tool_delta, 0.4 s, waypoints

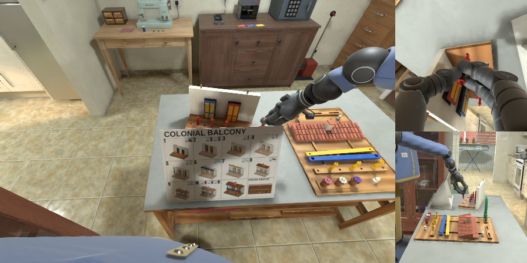R 304 537 537, -30 87 38, -53 18 -83, 0, tips 0 -11 176, 15 2 175, -15 15 178. Base. Camera 1483, 0 76 65, 100 1 0

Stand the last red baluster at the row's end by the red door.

R444513566501499500500t500509496i500497499m500485494 B500500500
